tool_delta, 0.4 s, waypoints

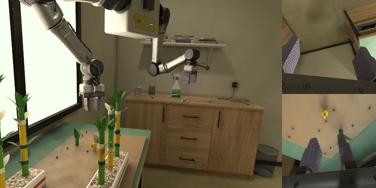R -205 220 820, 0 100 0, -80 0 -60, 31. L 322 132 1241, 0 100 0, -60 0 -80, 94. Base. Camera 441, 1 18 98, 100 -4 0

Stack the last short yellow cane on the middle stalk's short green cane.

R494486647500499502500 L500500500 B500500500
